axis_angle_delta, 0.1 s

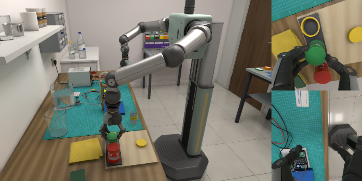R 441 -334 138, 0 0 -100, -100 1 0, 80, tips 0 -50 145, 23 102 129, 0 48 146, -23 102 130. L 599 449 99, 4 -3 -100, -94 33 -5, 51, tips 0 31 143, 23 -28 146, 0 -38 147, -23 -29 146. Base. Camera 613 1211 710, -15 -89 -42, -99 17 1

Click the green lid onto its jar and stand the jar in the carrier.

right position: 0.0 0.0 0.0; gripper: 8.0; thumb: 0.0 0.0 0.0; middle: 0.0 0.0 0.0; ring: 0.0 0.0 0.0
left position: 0.0 0.0 -0.3; rotation: 0.24 -0.81 0.54 0.1; gripper: 3.4; thumb: 0.0 0.0 0.1; index: 0.0 0.1 0.0; middle: 0.0 0.0 0.1; ring: 0.0 0.0 0.1
base: 0.0 0.0 0.0
